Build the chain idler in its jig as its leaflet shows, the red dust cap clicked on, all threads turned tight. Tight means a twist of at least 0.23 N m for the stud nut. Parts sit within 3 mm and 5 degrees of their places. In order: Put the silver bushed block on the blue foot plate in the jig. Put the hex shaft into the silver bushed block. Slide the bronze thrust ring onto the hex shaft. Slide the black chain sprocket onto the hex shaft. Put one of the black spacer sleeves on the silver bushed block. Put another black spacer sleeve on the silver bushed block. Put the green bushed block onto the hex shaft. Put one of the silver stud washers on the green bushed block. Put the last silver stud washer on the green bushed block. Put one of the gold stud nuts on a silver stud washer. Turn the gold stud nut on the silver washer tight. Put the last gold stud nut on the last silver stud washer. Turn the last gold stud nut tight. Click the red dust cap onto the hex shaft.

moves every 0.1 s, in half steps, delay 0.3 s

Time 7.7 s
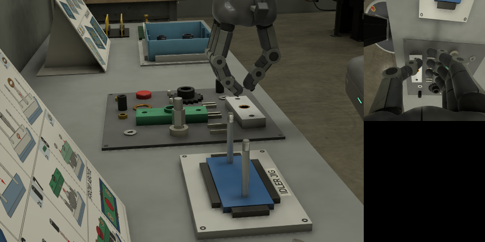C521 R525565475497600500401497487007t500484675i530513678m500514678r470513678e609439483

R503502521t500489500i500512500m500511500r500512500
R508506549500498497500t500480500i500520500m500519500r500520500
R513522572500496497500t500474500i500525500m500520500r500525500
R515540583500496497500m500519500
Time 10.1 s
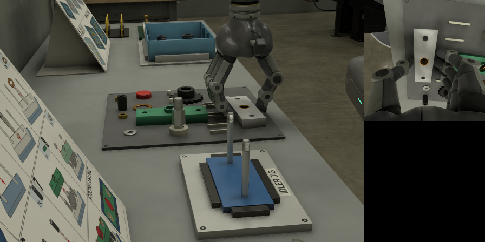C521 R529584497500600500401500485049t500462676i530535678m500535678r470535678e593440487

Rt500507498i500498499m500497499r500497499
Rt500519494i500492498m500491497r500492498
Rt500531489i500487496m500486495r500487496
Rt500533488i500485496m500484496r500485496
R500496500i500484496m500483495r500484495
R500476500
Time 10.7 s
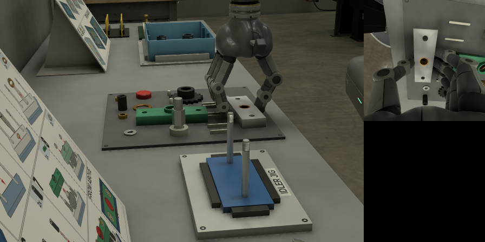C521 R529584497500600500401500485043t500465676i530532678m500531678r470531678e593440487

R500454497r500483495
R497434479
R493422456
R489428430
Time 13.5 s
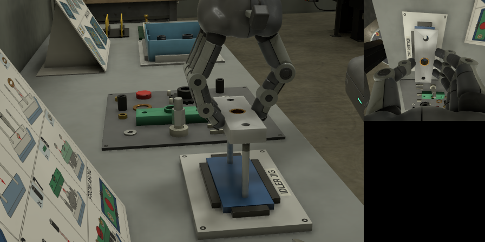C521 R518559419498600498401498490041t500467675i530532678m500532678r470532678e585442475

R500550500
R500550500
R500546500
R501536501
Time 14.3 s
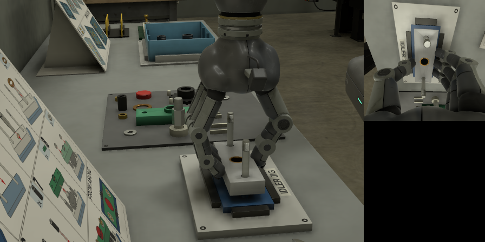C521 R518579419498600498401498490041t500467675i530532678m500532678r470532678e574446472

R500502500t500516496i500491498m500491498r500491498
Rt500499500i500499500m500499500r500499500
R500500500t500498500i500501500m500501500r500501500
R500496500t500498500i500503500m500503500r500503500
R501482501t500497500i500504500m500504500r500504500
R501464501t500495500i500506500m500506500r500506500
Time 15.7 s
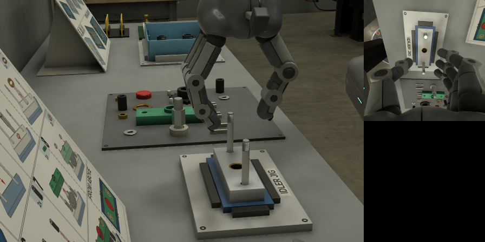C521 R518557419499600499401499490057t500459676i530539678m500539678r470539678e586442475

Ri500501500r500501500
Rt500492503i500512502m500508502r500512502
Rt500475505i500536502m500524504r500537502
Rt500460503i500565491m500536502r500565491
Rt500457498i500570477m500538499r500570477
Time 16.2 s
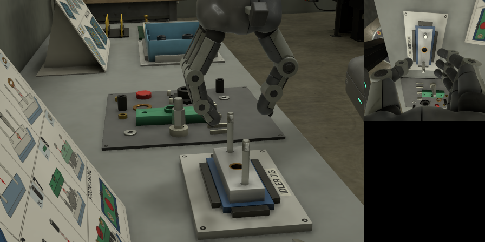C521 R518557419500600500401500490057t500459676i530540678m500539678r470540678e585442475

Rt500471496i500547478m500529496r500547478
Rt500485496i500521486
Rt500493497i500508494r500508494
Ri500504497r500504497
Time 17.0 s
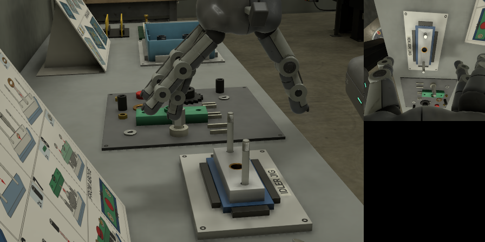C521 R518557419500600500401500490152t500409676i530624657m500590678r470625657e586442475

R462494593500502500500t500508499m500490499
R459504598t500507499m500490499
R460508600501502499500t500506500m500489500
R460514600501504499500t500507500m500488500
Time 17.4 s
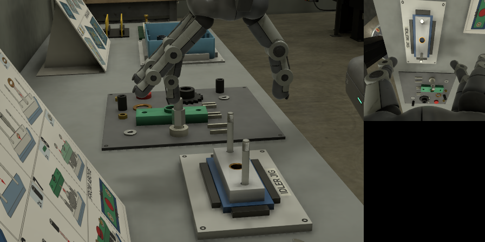C521 R513553432499600500400499491131t500421676i530625657m500576678r470625657e589441478

R460518600t500507500m500487500
R460522597t500508500m500488500
R465526590501502501500t500508500m500488500
R472528571t500509500m500488500
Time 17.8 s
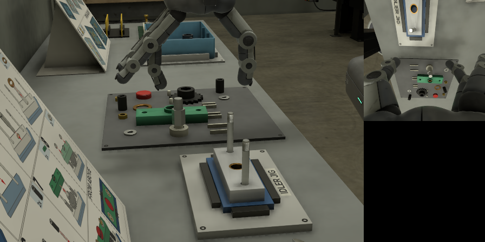C521 R504556454500600500400500493110t500429676i530625657m500562678r470625657e586442482

R480528550501502501500t500509500m500488500
R490518525t500510500m500488500
Rt500510500m500488500
Rt500510500m500488500
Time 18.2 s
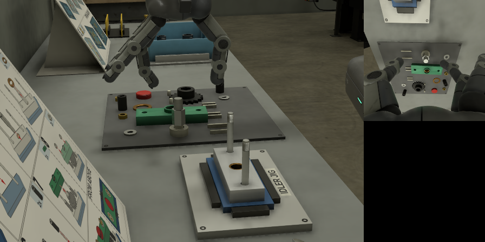C521 R497562472500600499400500494086t500437676i530625657m500547678r470625657e580443485

Rt500510500m500489500
Rt500511500m500495500
Rt500512500m500497500
Rt500512500
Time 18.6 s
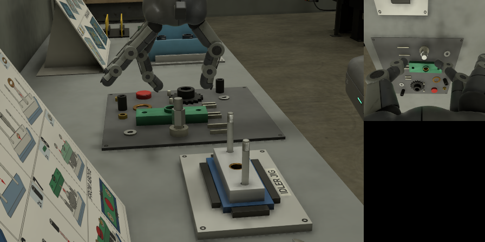C521 R496563474500600500400500494061t500448676i530625657m500533678r470625657e580443485

Rt500513500
Rt500504499m500494499
R500502500t500502499m500499500
R500506500t500505499m500495499
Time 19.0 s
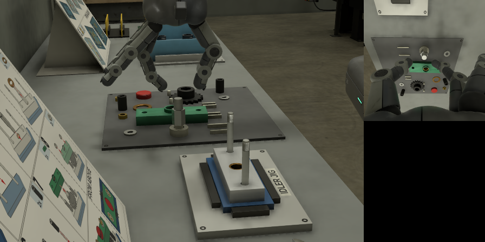C521 R496563473500600500400500494044t500461676i530625657m500528678r470625657e580443485

R500512500t500515496i500496503m500482493r500497503
R499516499t500504500i500500499m500502500r500499500
R500516497t500501501i500501499m500507502
R501514499r500502498
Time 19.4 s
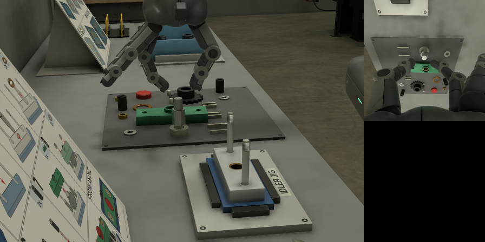C521 R496564473500600500400500494033t500467675i530624657m500524677r470625657e579443485

R500518500t500498501
R500528500
R500532500
R500520500
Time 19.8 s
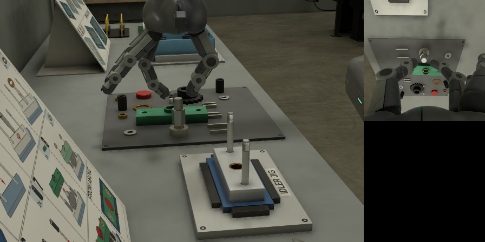C521 R496568473500600500400500494032t500471676i530625657m500526678r470624657e577444485

hold
hold
hold
Rt500505500m500495500
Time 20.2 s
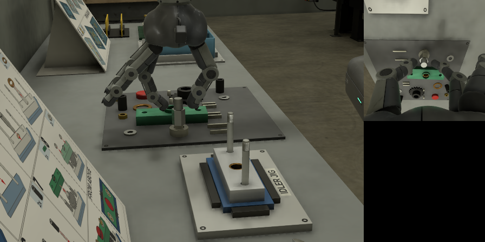C521 R496573473500600500400500494033t500470676i530625657m500527678r470625657e574445485

hold
Rt500505500m500495500
Rt500505500m500495500
Rt500505500m500495500
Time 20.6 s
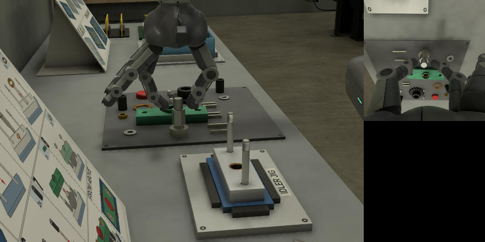C521 R496573473500600500400500494027t500473676i530625657m500524678r470625657e574445485

Rt500505500m500495500
Rt500505500m500495500
Rt500505500m500495500
Rt500507498i500499501m500489496r500498502
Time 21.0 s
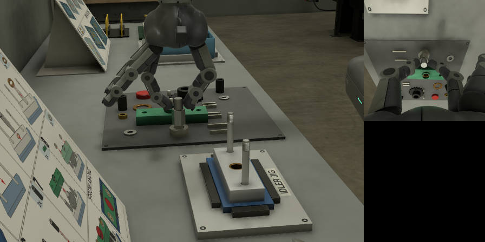C521 R496573473500600500400500494016t500479676i530625657m500518678r470625657e575445485

Rt500517492i500493506m500472486r500493506
Rt500527486m500459475r500493506
Rt500528484i500492506m500457473r500492506
R500492500t500529485i500492506m500456473r500492506
R500472500t500528486i500492506r500492506
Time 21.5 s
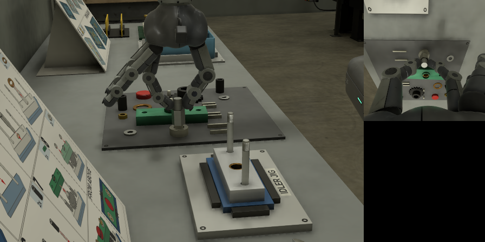C521 R496573473500600500400500494011t500482675i530621660m500516678r470621660e574445485

R510456494i500492505r500492505
R541454477500502500500i500492505r500492505
R570460459i500492505r500492505
R585470448500502500500i500492505r500492505
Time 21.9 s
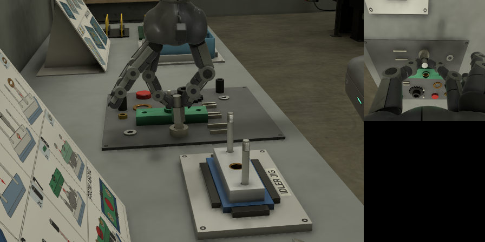C521 R496569473500600500400500494010t500483675i530612667m500516678r470612667e578444484

R587478441499502501500i500492504r500492504
R582482435500502500500
R575484428500502500500i500496502r500496502
R562486416500502500500i500496502r500496502
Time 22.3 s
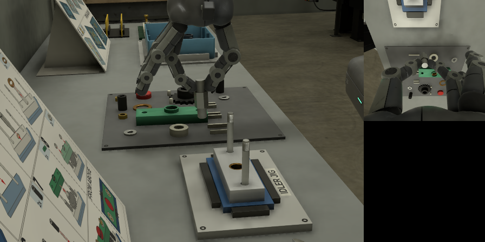C521 R511561463499600500400499496010t500483675i530602673m500516678r470602673e596440482

R545488406500502500500
R514492399
R486496397497502500500
R466500402
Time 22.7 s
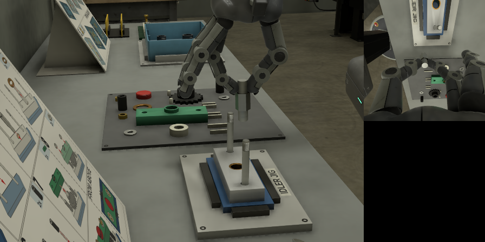C521 R526558447497600501400497497010t500483675i530596676m500516678r470596676e606439481

R460504415
R464512436
R474516459
R488510481
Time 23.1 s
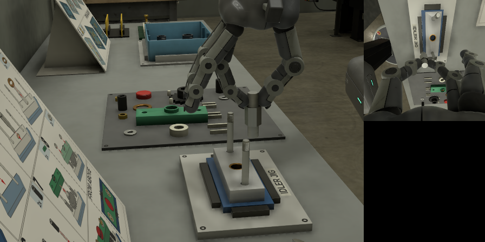C521 R523558425497600500400497499010t500483675i530595677m500516678r470595677e591441477

R496502496
hold
hold
hold
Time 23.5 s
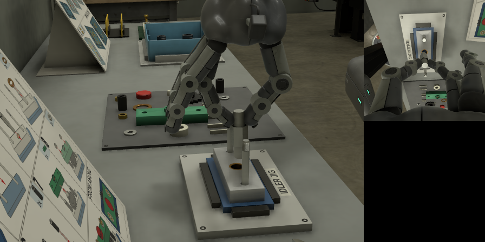C521 R518560417497600500400497498010t500483675i530595677m500516678r470595677e584442475

R500510500500500503500
R499522501500500506500
R500524500
R500522500
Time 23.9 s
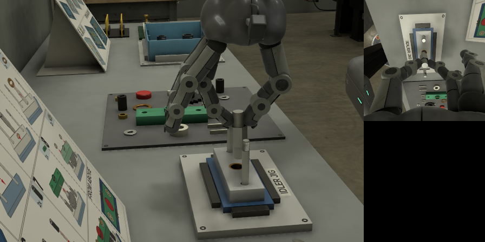C521 R518561417497600500400497498010t500483675i530595677m500516678r470595677e584442475

R501524501
R501524501
R500514500
hold
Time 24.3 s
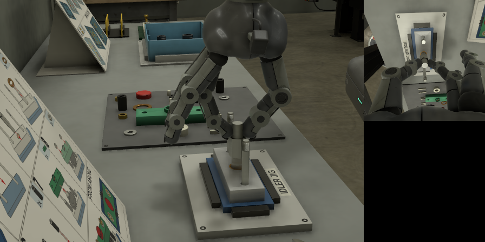C521 R518566417495600500400495498010t500483675i530595677m500516678r470595677e582443474

hold
R500500500t500521490m500465481
Rt500507497m500487495
Rt500499500m500501500
R500494500t500498500m500502500
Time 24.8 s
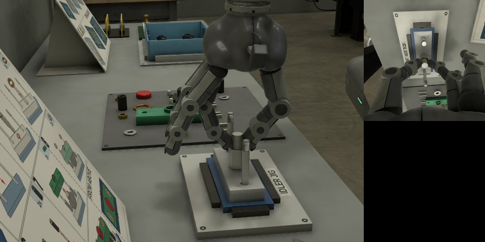C521 R518569417495600500400495498010t500483675i530595677m500516678r470595677e581443474

R500482500501500499500t500497500m500503500
R500466500502500496500t500496500m500503500
R499448501500500494500t500492500i500515492m500507500r500515492
R499442501500500492500t500494501i500522487m500506500r500522487
R500462500499500493500i500522486r500522486
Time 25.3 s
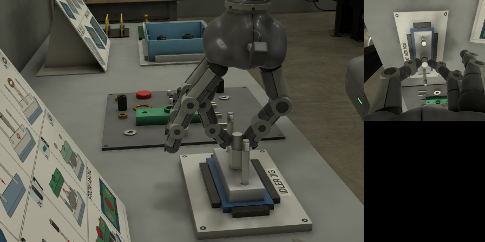C521 R518566417495600500400495498016t500479675i530595677m500519678r470595677e582443474

R500488500i500515489r500515489
Rt500499500i500510492r500510492
Rt500499500
hold
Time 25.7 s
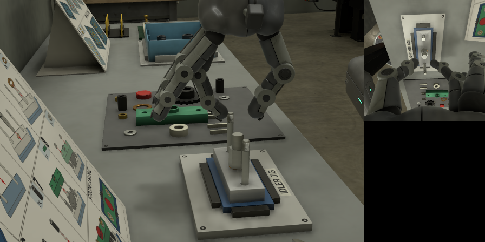C521 R518557417500600499400499498028t500473676i530616664m500525678r470616664e585442475

Rt500490504m500509503
Rt500469507i500501499m500530506r500501499
Rt500449503m500546503
Rt500445497i500501499m500550498r500501499
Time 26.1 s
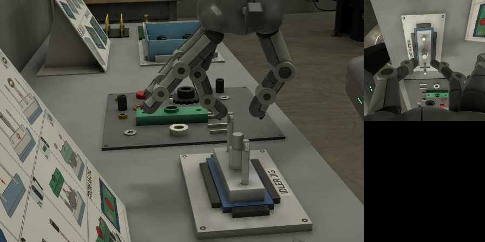C521 R518557417500600500400500498033t500471677i530623658m500527679r470623658e585442475

Rt500461494m500538494
hold
Rt500491496
hold
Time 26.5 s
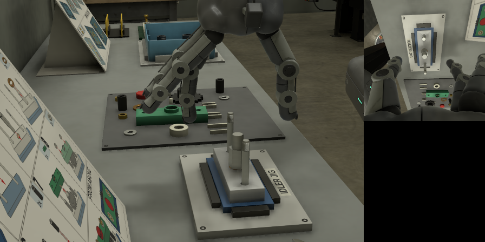C521 R518557417500600500400500498142t500416679i530624657m500582681r470624657e585442475

R498498504t500501499m500497500
R489488523500508500500t500510499m500488500
R479480548500516500500t500511500
R467482572500518500500t500510499m500490499
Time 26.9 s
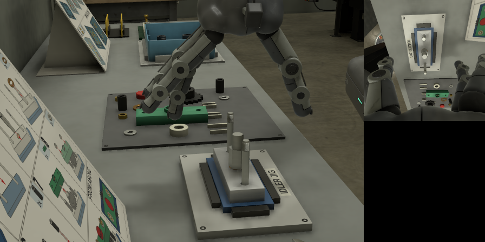C521 R518557418500600500400500498152t500410676i530625657m500589678r470625657e585442475

R460490587501518499500t500508499m500490499
R458498591501518499500t500507500m500489500
R458502591500518500500t500506500m500488500
R459504593500518500500t500507500m500488500
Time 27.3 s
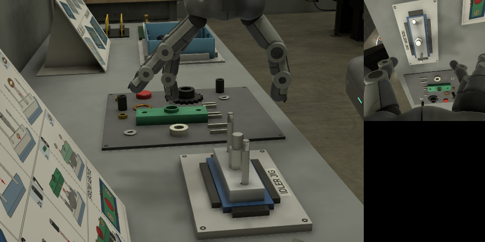C521 R511553432500600500401500511128t500422676i530625657m500574678r470625657e588441478

R458506594501518501500t500507500m500488500
R459510593501518501500t500508500m500488500
R461512591500516500500t500508500m500488500
R458514591500516500500t500509500m500488496
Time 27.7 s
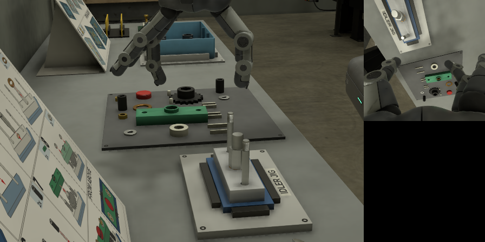C521 R502554453500600499403500525106t500430676i530625657m500559678r470625657e586442481

R456518592503518500500t500509499m500488490
R459520590503518500500t500510500m500487484
R461522588501518501500t500510500m500495493
R459526590501518501500t500510500m500496493
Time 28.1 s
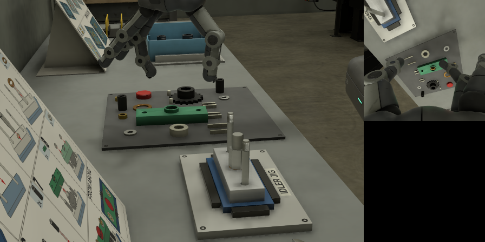C521 R493558473501600499407501537081t500439676i530625657m500543674r470625657e580443485

R459532590501518501500t500511493m500498495e456518531
R461538586501518501500t500512488
R463544581501518501500t500512484m500500498
R467552572501516501500t500510492i500499501m500497499r500499501
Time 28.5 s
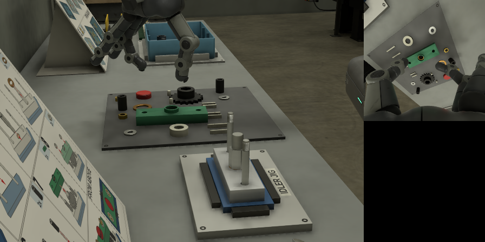C521 R484564493501600500413501550060t500451675i530625657m500535662r470625657e570447490

R472560562501516501500t500510501i500495505m500487495r500495505
R482560540501518501500t500498502i500501500m500501500r500501500
R490550519500516503500t500498495i500501499r500501499
R498528504t500497494m500507503
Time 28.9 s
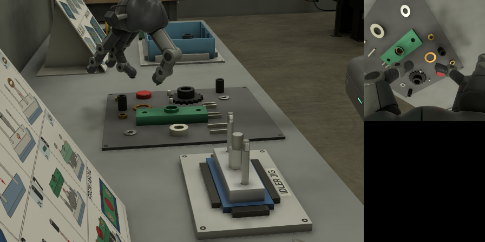C521 R477575509501600500421501561042t500465662i530623658m500530659r470623658e559453497

R501508501501502501500i500501499r500501499
Ri500503497r500503497
hold
R499502499
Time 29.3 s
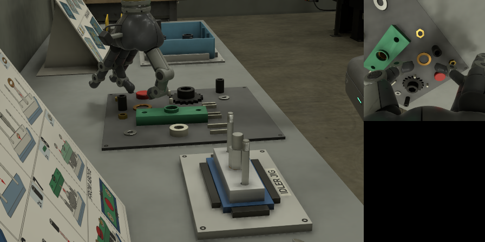C521 R475582512500600500425500567047t500464658i530622660m500534660r470622659e555456498

R499518499
R500534500
R500536500i500504496
R500526500
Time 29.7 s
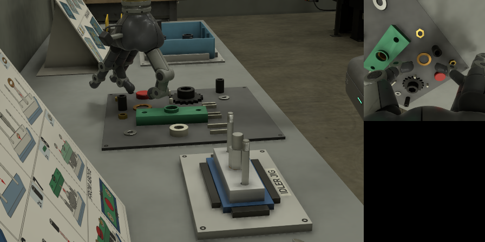C521 R475584511500600500425500567047t500463658i530622659m500534660r470622659e554456498

R500514500
R500504500
hold
Rm500501500
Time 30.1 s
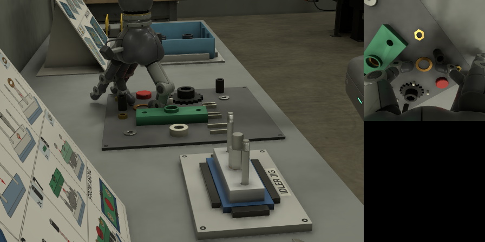C521 R475590512500600500425500567047t500463658i530622659m500534660r470622659e551458499

Rt500504500i500503498m500496500r500503497
Rm500495500
Rt500504500
Rt500506500m500495500r500503497
Rt500506500m500495500
Rm500495500
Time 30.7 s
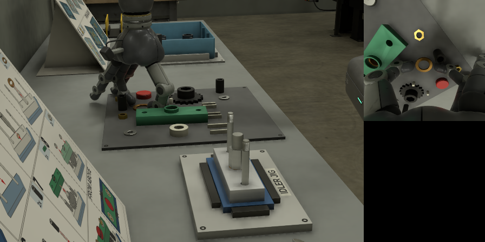C521 R475590511500600500425500567041t500466658i530624658m500530660r470622660e551458499

Rt500501500m500495500
Rt500500499i500499501m500498499r500503497
Rt500502498i500493506m500495498r500499500
Rm500496498r500496503
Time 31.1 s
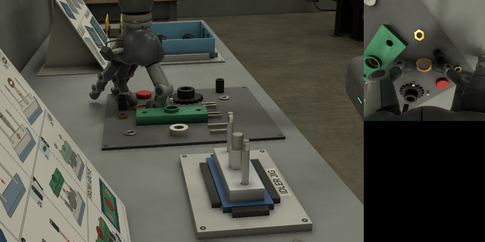C521 R475589511500600500425500567033t500470658i530625657m500527660r470621660e551458499

Rt500504499i500492506m500495499r500495504
R501494499i500492506r500495504
R501484499i500492506r500495504
R503470495499502499500i500492505m500495498
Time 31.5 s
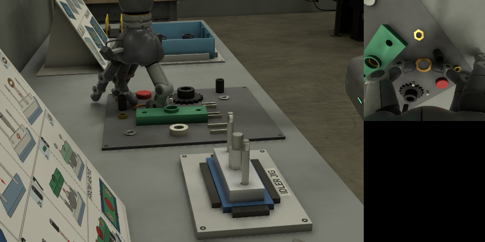C521 R475589512500600501425499566032t500470658i530618663m500526660r470617664e551458499

R508458485499506499500i500492505r500499501
R516450461500508500500i500492505
R528446438500508500500i500492504
R534448421500506500500
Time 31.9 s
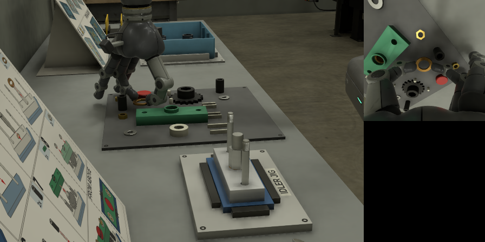C521 R476583510500600500427500568032t500470658i530608669m500526660r470612668e555455497

R538454416499506499500
R539460412499506499500
R541466410499508499500
R542468409499508499500
